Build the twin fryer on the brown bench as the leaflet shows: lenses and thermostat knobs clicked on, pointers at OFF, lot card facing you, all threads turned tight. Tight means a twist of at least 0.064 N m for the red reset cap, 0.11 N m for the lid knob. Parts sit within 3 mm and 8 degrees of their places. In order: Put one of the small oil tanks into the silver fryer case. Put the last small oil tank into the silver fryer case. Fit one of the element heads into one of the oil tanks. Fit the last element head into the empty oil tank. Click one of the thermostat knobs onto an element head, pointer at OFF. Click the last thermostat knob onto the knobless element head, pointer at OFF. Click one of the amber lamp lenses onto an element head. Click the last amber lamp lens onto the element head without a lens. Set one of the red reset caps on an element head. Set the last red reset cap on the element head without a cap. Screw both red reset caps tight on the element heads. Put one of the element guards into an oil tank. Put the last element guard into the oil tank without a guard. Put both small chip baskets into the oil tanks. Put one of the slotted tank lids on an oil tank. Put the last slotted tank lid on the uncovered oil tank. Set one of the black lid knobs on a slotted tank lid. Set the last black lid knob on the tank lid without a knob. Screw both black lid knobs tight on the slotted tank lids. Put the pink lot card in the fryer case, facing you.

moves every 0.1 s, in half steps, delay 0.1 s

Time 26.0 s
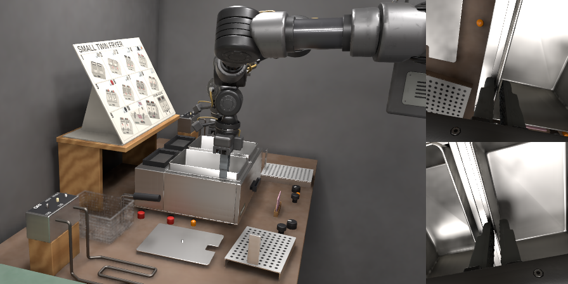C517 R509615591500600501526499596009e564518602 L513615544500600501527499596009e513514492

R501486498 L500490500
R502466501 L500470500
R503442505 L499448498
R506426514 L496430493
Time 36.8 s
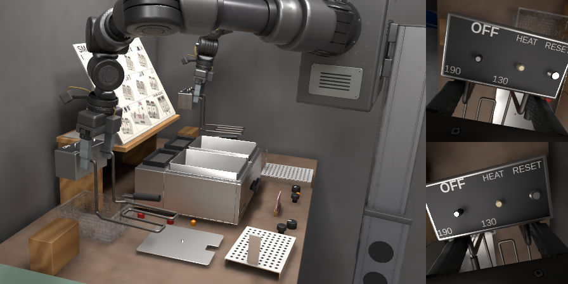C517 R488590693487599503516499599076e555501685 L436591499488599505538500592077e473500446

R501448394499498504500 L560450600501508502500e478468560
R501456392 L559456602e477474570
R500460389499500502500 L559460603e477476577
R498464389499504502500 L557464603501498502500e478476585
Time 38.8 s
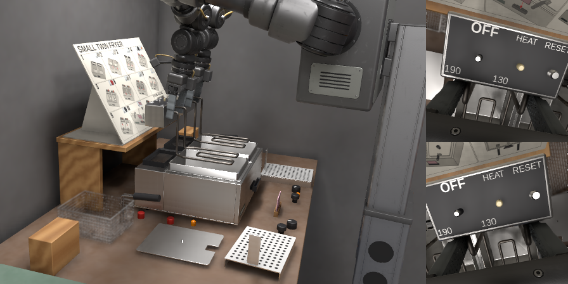C517 R486579616486599504527500596076e531486656 L474579574486599504527500596077e470484519

hold
hold
R502496501
hold
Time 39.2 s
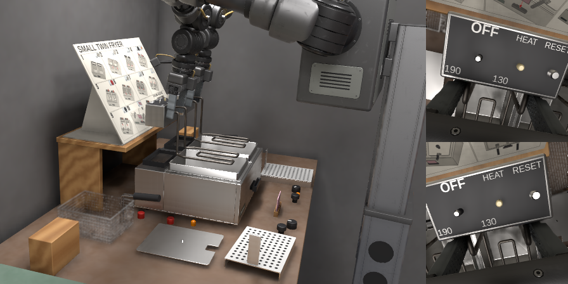C517 R485579616486599504527500596076e531486656 L474580574486599504527500596077e470484519

hold
hold
hold
hold
R502506499 L502506499
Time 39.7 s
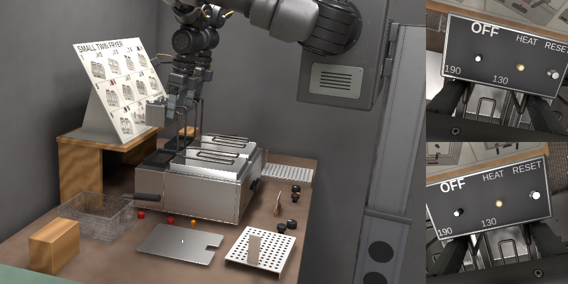C517 R486579616486599504527500596076e531486656 L474579574486599504527500596077e470484519

R505518497 L503518497
R505530497501502502500 L503532497
R502536499 L502538499
R502552499 L502552499
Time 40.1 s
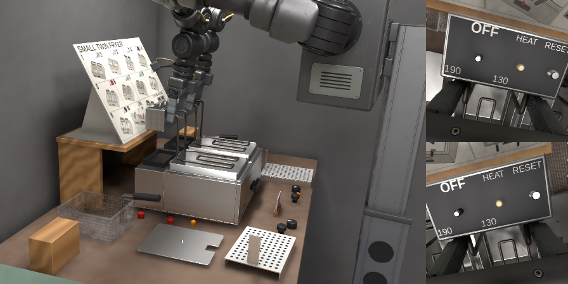C517 R486584616486599505527499596076e530491656 L474584574486599504527500596077e470489520

R502564499 L502564501
R504572499e490548493 L502572499
R502566499 L502568499e501550517
R503554497 L501554498e501538511
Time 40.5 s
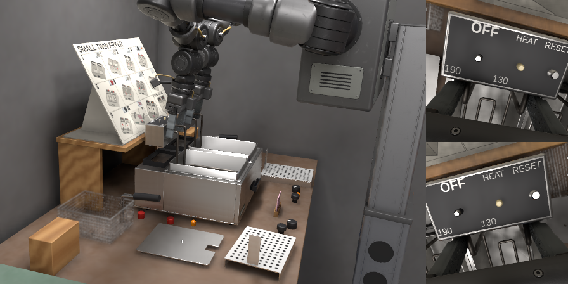C517 R486597616486599505527499596076e528500655 L474598574486599504527500596077e469499522

R501540498 L502540499e500530506
R504530499 L502528499e501522504
R502520499 L504520499
R504516499 L502516499
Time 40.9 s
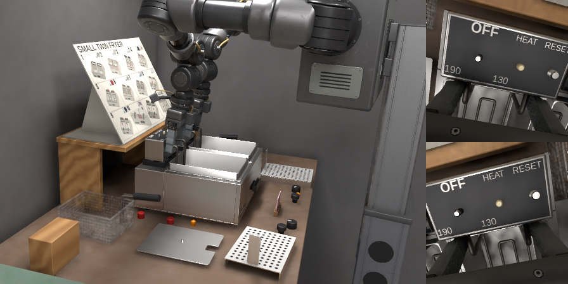C517 R486606616486599504527500596076e528506654 L474607574486599504527500596077e469505523

R500512500 L501514498
R501506498
L501498498
hold
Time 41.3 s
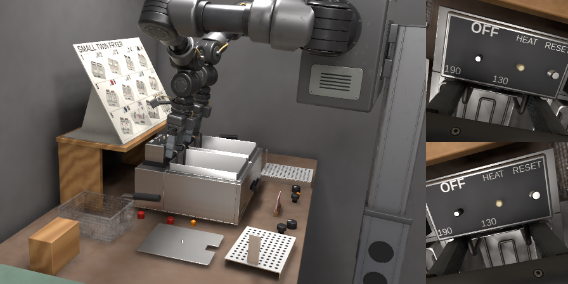C517 R486609616486599504527500596076e527508654 L474609574486599504527500596077e469506523

hold
R500496500
R500500500500498500510 L500502500500500500510
hold
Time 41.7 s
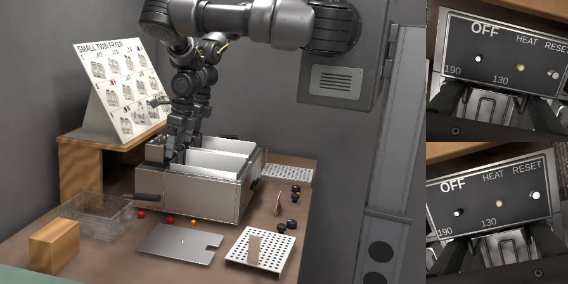C517 R486609616486599504527500596076e527508654 L474609574486599504527500596077e469506523

hold
hold
R502490501 L500500500
R504470499
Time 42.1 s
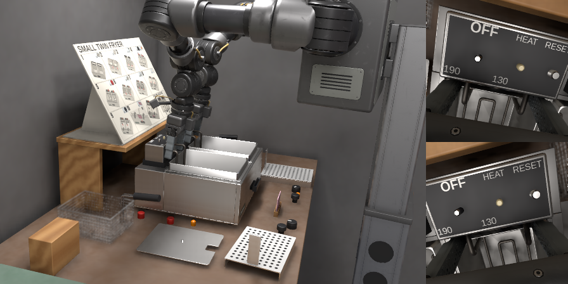C517 R486609616486599504527500596086e527508654 L474610574486599504527500596087e469507524

R507448496
R509432497
R522430490500500500460 L502488499
R538434478501500498500 L504470499
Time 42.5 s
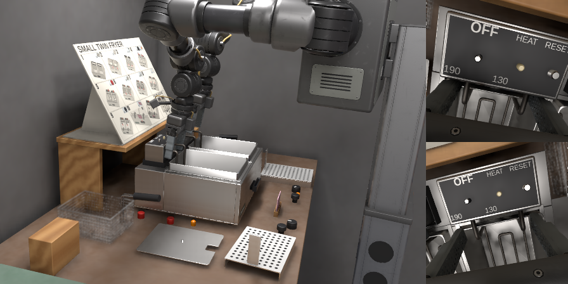C517 R488597615485599504527500596086e529499656 L475609574486599504527500596087e469506523

R560456460 L509446498
R579482445499498496500e493480483 L511430497
R594506437497498495500 L528430492500500500460
R597518435498496493500 L550440486499500498500
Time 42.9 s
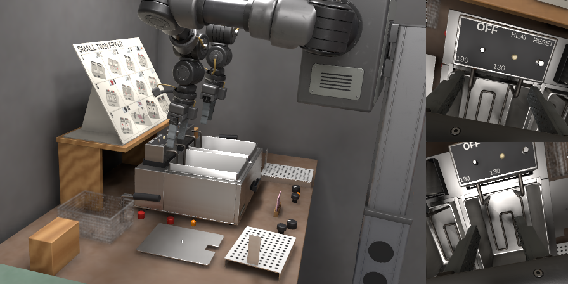C517 R500592607487599504526500597046e529495655 L476599574486599504527500596087e469500522

R597524435 L577466480497500495500
R596528437500498494500 L597494475497502491500e507492517
R595534441498500493500 L610520469497502489500
R596542445498500493500 L615530466495502488500
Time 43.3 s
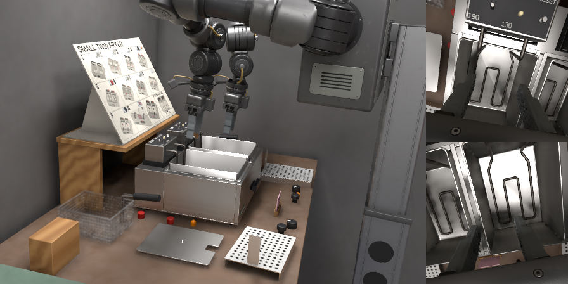C517 R521598594491600503525500597046e523501645 L494595569490599503528500596047e470495524

R593552455498500493500e475554444 L612532467496500486500
R590564467498502493500 L610536469496502486500
R585576482498506493500 L610540467496500484500
R580586497499508496500 L611542465494500484500
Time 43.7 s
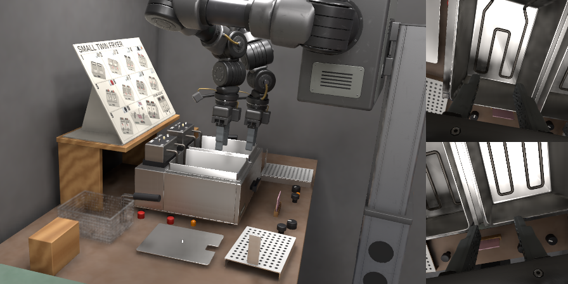C517 R538610587495600501526500596046e520514635 L516602562499600500528500596047e473504531

R575588514499514496500 L607544464495494482500
R571588528499520498500 L603552462495488482500e522572530
R569582540499528498500 L597560463495478482500
R572574551499534498500 L591568461496468480500
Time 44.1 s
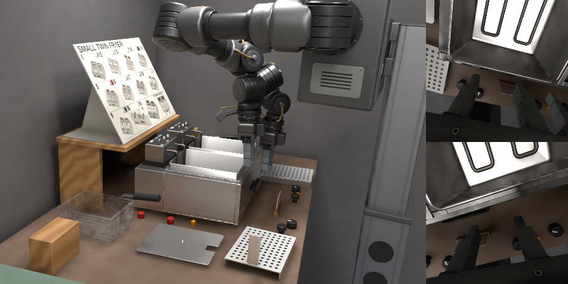C517 R551625590497600501536500593046e522529636 L534610556509600498523500597047e475514536

R578558559499540498500 L586572457498460480500
R587544566499542498500 L583576452499452481500
R590524561499540498500e574560581 L580574449501452484500
R592508555499536498500e570550571 L578574448502454486500
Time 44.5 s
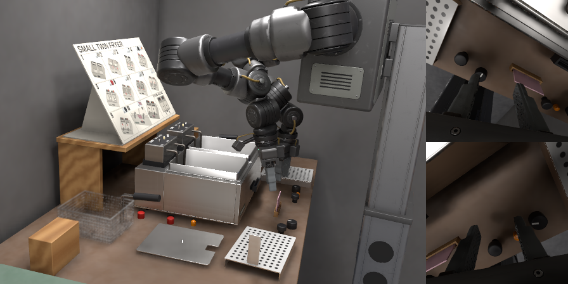C517 R568636603499600501561500579046e536547652 L552626546523597502491500600047e479541530

R577506542498528499500 L565570457502464492500
R550516528500516500500 L544562473501480496500
R523522513 L522544490
L508522500
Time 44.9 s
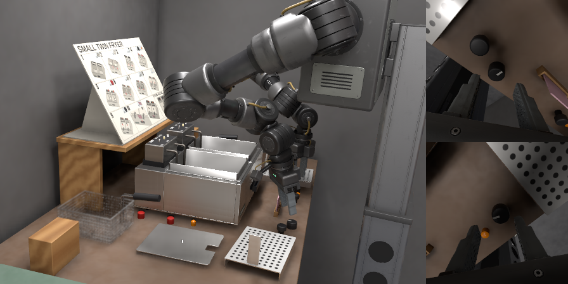C517 R579638609500600500571500570046e545553660 L561637541526596507475500597047e483555522

R500504500 L502506501
hold
hold
hold
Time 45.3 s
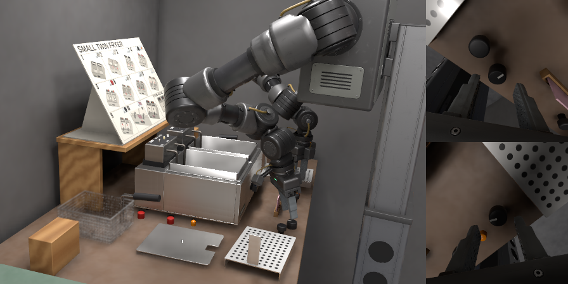C517 R580639609500600500571500570046e547554661 L562639540526596507475500597047e484558520

R500500500
hold
R499502498
hold
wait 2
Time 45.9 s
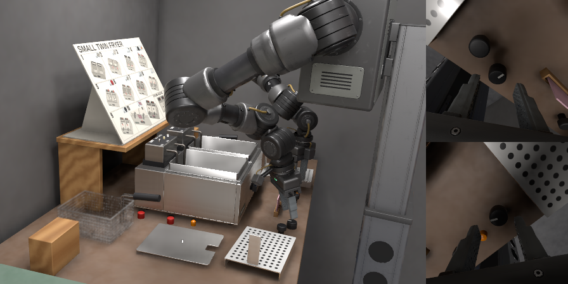C517 R579639609500600500571500570046e547554661 L562639540526596507475500597047e484558520

R501510502 L505520504500498500500
R501520504e543520532 L511540505
R502530507e564530543 L515548505e521544471
R503534505e564530538 L511540503e521544465
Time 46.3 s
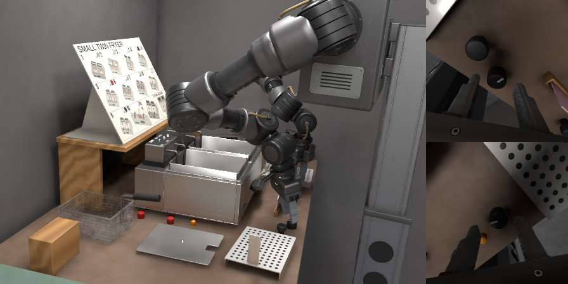C517 R579642609500600500571500570046e554557665 L564645541527596507475500597047e487563518

R503534503e555526527 L508522502e513530471
R500530500e546522520 L502510501e507514485
R498520499e539518516 L500504500e501504496
R500512500e530514511 L502504501e501504498
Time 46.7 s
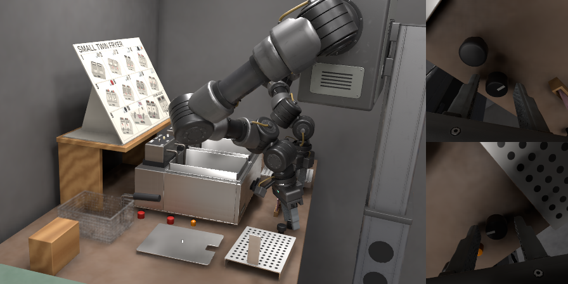C517 R580648610500600501571500570046e561561668 L564648542526596507475500597047e489567514

Re519508508 L502504501e500504500
Le499502498
hold
R499500498500502500460 L500498500500500500460
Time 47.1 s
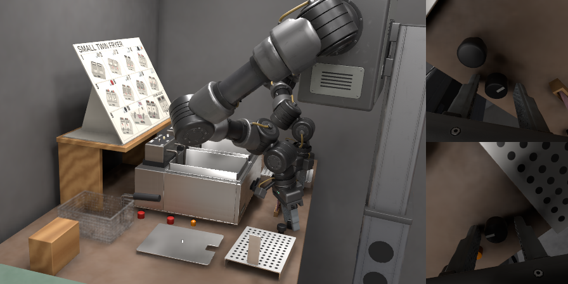C517 R580649610500600500571500570046e565563670 L565648542526596507474500597047e489567514

R500500500500502500460 L500498500500500500460
R500500500500500500460 L500500500500500500460
R502500501500500500460 L500500500500500500460
R501500498500500500469 L501500498500500500471
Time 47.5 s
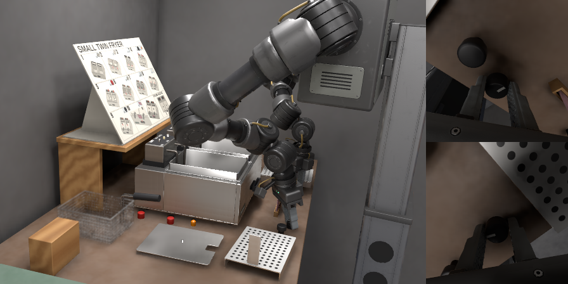C517 R580649610500600500572500570029e565563670 L565648542526596507475500597029e489567514

hold
hold
hold
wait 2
R500482500 L500486500
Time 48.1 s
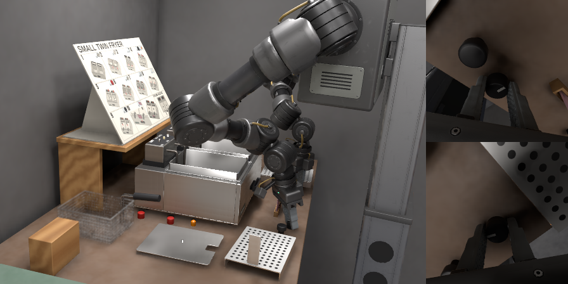C517 R580649610500600500572500570029e565563669 L565648541526596507475500597029e489567514

R500462500 L500468500
R496442499e433468473 L499440504
R489438495500502500500e404452458 L494422506
R463454483500506500500e403448448 L478416518500500500500
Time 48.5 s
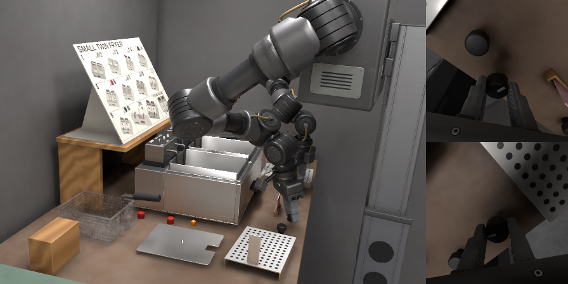C517 R579639609499600499572501569029e554558665 L564638542526596507474500597029e487562520

R438476469501512498500 L458422529500498500500
R418484452501518498500 L439430542
R409476441501522498500e417446429 L430438546500496500500e453410504
R413458436500524500500e408424418 L426440544500496500500
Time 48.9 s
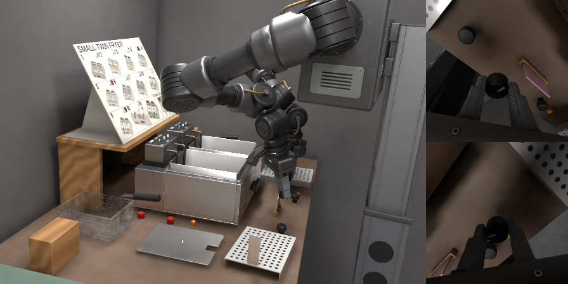C517 R568636603500600500578500563029e543552658 L556626548526596508473500596029e481550525

R419442436500526500500e416414420 L424438538500496500500
R428426443500526500500e426396425 L421432533500496500500
R433416452500526500500e439384438 L422432529500496500500
R433410465500526500500e457382462 L422436524500496500500
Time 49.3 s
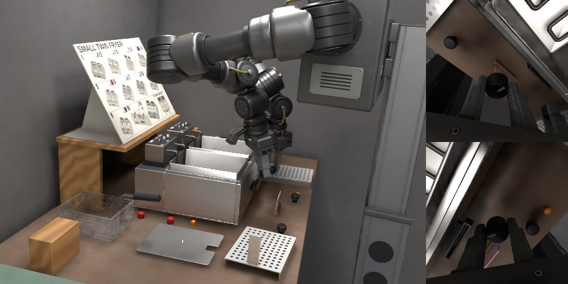C517 R550622590500600500589500547029e524529639 L539612556526596509470500595029e471528520

R434410478500526500500e477394487 L416442521500496500500
R428412491500526500500e490400512 L411448519
R422416503500526500500e501406525 L406454520500498500500
R411426517500528500500e513418541 L404458519500498500500
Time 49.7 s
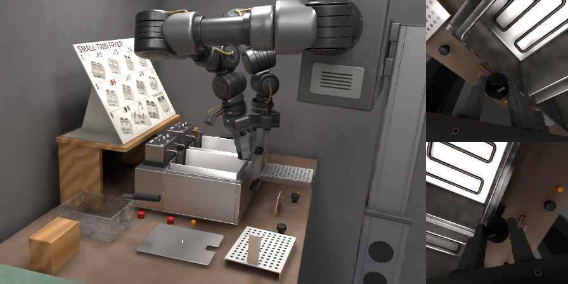C517 R539607587500600500595500532029e521514638 L525602559526596509469500595029e466518513

R404438527500530500500e518430545 L402462519
R401452537498532499500 L403464517500498500500
R397456542500532500500 L401466518
R397462544500532500500 L401466518
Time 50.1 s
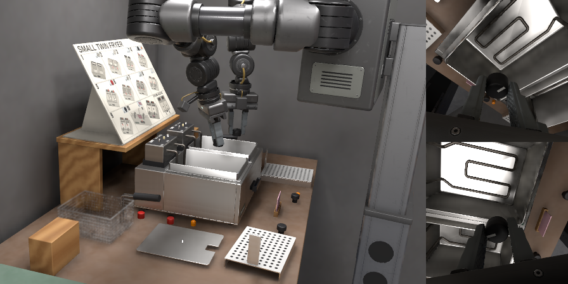C517 R518594594501600500600499510029e525498648 L503594563526596509467500595029e464507503

R397462544499532502500 L401466518
R396468546499532502500 L401466518500498500500
R396468548501532502500e504478501 L401466518
R395470550502534501500e497482489 L401468518
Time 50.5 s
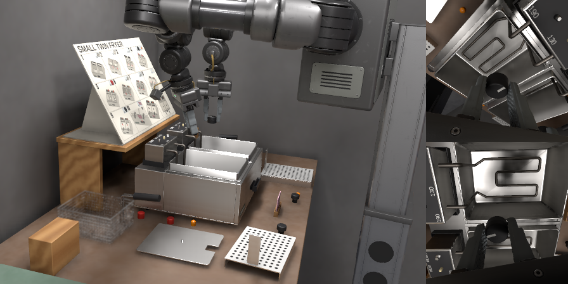C517 R497587603500600500599500488029e526494650 L484587567526596509467500594029e464501502

R398476546502534501500e492488479 L403474517
R405492544500530500500e487500473 L410492515
R418510538499526502500 L425512513
R446530526501518502500 L453530509
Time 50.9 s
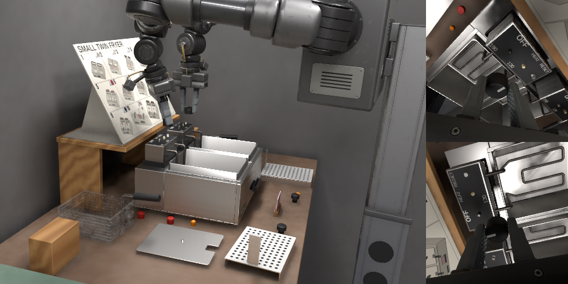C517 R479585611501600500595499468029e524493646 L466585569527596509467500594029e465498507

R473542513 L480536504
R495534503 L496528501
hold
hold
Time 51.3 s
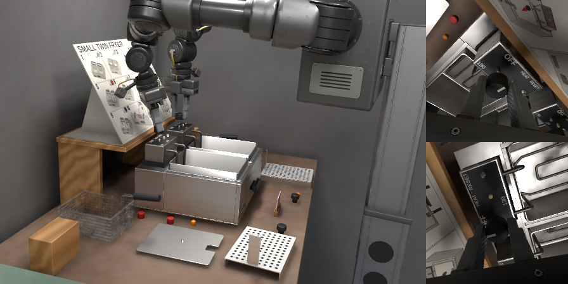C517 R475591613500600500593500464029e523498644 L464590570526596509467500594029e465501509

R502500499
hold
hold
R499510498 L500510500
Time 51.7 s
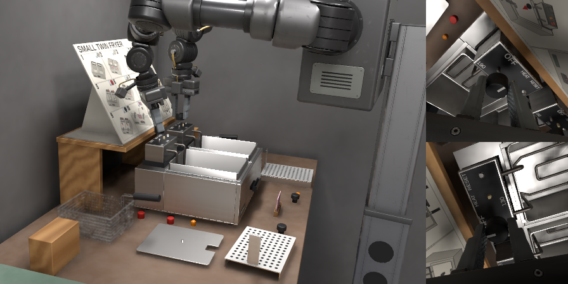C517 R476591613500600501593500464029e523498644 L464590570526596509467500594029e465501509

R499520496 L502520501
R499526496 L504526501
R498524499 L501524502
R498522499 L500520500
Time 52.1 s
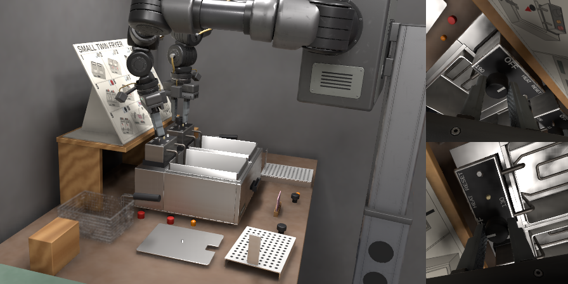C517 R476595612500600501593500464029e522501643 L464594570526596509467500594029e465504510

R500518500 L500516500
hold
hold
hold
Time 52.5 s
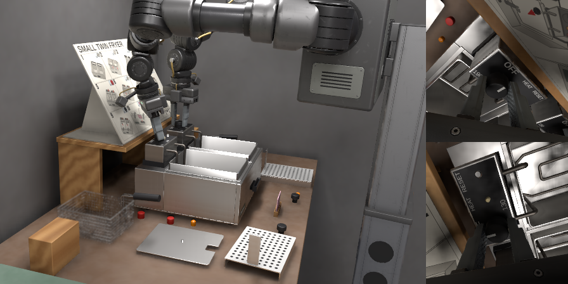C517 R475597612500600501593500464029e522503643 L464597570526596509467500594029e465506510

R500508500 L500508500
R500516500 L502516501
R500524500 L502522501
R500522500 L502522501
R500524500
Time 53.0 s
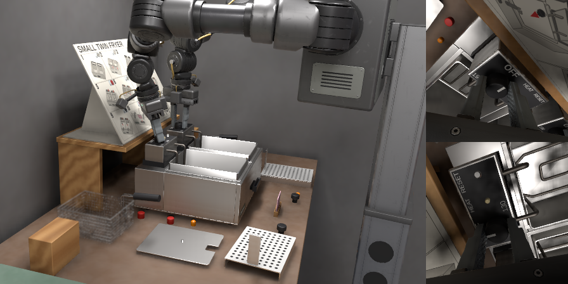C517 R476599612499600501593501464029e522504642 L464598570526596510467499594029e465507510

R500522500499500498500
L502520501
R500522500
hold
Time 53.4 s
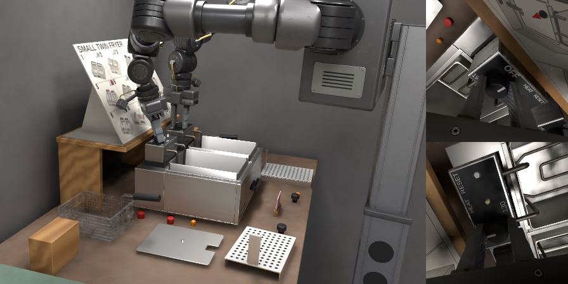C517 R476599612499600501593501464029e522504642 L464598570525596510466499594029e465507510

hold
R500512500 L500512500
R500504500 L500504500e499492502
R500500500 L500498500
R500496500 L500496500498500499500
hold
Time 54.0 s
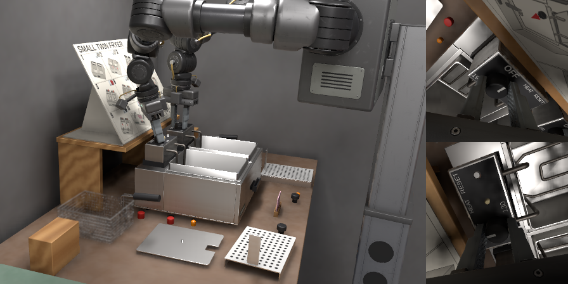C517 R476599612500600501593500464029e522504643 L464598570526596510466499594029e465506510

hold
hold
R500496500500500500510 L500496500498500499510
R500496500500500500508 L500496500500500500508
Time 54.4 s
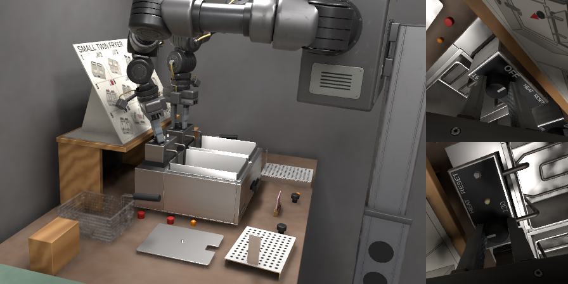C517 R475599612500600500593500464029e522504643 L464598570526596509466500594029e465506510

hold
hold
R502498499 L501500498
R500482500 L497490497
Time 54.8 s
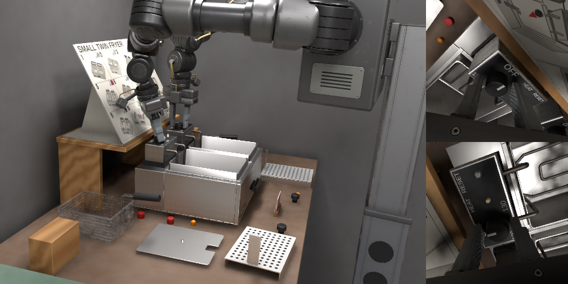C517 R475598612500600500593500464037e522504643 L464598570526596509466500594037e465506510

R502462499 L493474496
R512444495500498500500 L489456495500498500500
R527442485500498500493e510452514 L490448493500496500493
R556460473500498500500 L497454482500492500500
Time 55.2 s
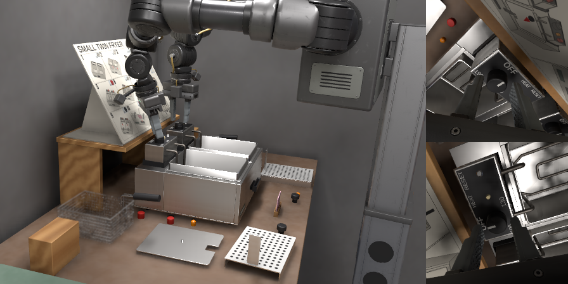C517 R476592612500600500594500465037e523500644 L463593570526596509466500594037e465503509

R584486458500496500500 L504472472500486500500
R602510452 L517500457500476500500
R604520448499496498500e505504512 L530524449500468500500
R604528448499496498500e499498498 L539544441500462500500
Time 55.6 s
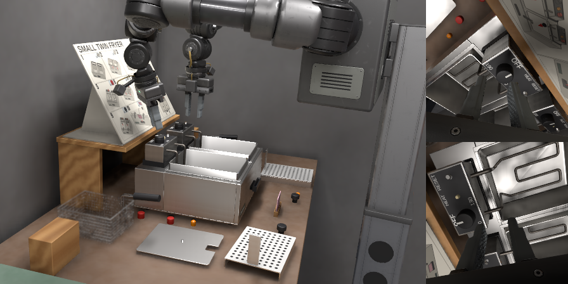C517 R493589604500600500594501467030e526496649 L464588564524596512455500589030e463502497

R604530446e493504488 L543552440500460500500
R608532447e490518484 L543558440501460498500
R607532451500498500500e487532475 L544558444501462498500
R604536454e483536468 L543560448500464500500
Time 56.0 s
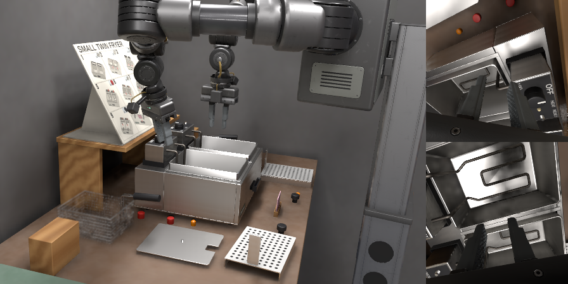C517 R513594594500600500595500468030e524498646 L472598552520596519433500574030e463511481

R602540454501496498500e478542454 L543564448500464500500
R599546455e477550445 L542564450500464500500
R596554458e479566446 L542566450500462500500
R591566469498498499500e488576444 L541566454500464500500
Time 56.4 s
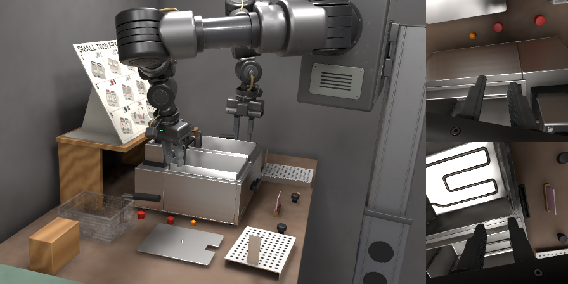C517 R532602585500600501595500470030e520508636 L480611542515596523417500556030e466521469

R587576481e494586452 L542570458500466500500
R581584495500498500500e502598465 L541574467500470500500
R577588507500498500500e514606481 L540578472500472500500
R573588520500498500500e525604501 L532578485500478500500
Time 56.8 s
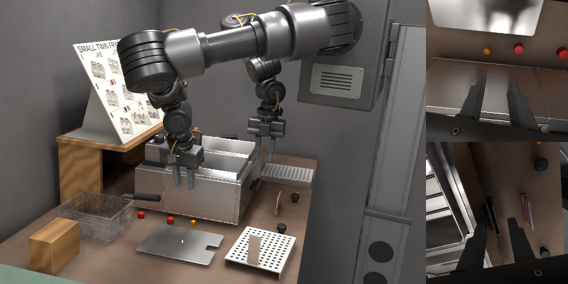C517 R549617582500600500596500471030e520526629 L488625535510596526407500536030e470532462

R576584531e535602517 L525576495500484500500
R580574545500498500500e545600537 L516562503500492500500
R586560553e551592545 L508542507
R590538554 L502520507
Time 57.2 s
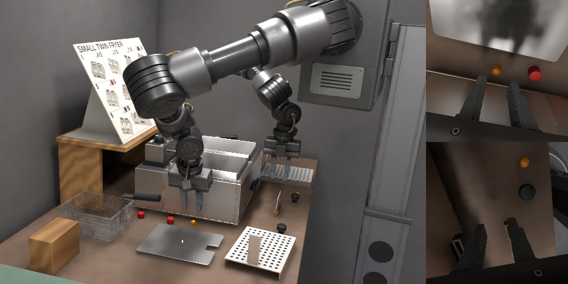C517 R561632587500600500596500472030e525541632 L492637533508596526404500527030e473540463

R585520549 L501508502
R565518534
R536524519
R514520508
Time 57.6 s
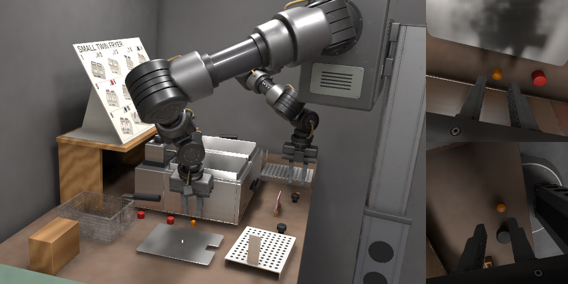C517 R578638597500600500596500473030e535555639 L493640534507596526404500527030e473542463

hold
hold
hold
R500518500500498500500 L502518507
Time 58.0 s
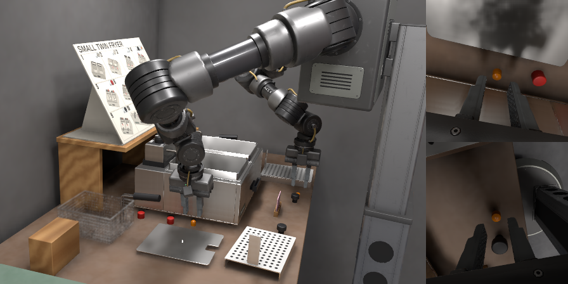C517 R579640597500600500596500473030e536556640 L493640534507596526404500527030e473542463

R499538502e543530544 L505536512
R501546504e560542556 L506544514500498500500
R501538504e553536545 L503536511
R500524500e537524528 L502522509
